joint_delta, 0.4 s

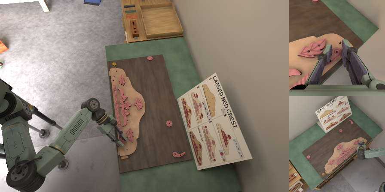R joints 59 108 -92 129 -126 97 95, 741 -89 66, 60 -53 -60, -50 -84 24, 25. Torso joints 577. Base. Camera 836 -289 1004, 2 45 -90, 100 2 3

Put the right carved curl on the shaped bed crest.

R497494487501489498507475 B500500500
